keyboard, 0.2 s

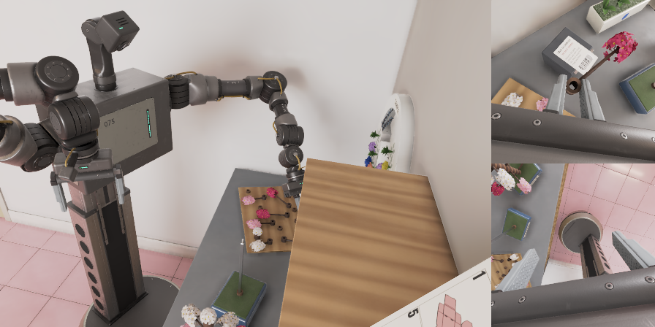R -317 547 665, 0 100 0, -96 0 -28, 110. L 255 864 1026, 29 74 -60, -90 0 -43, 21. Base. Camera 1086, 2 54 84, 100 -5 0

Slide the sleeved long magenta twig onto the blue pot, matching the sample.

L> a29 r22 s44 e1 x2
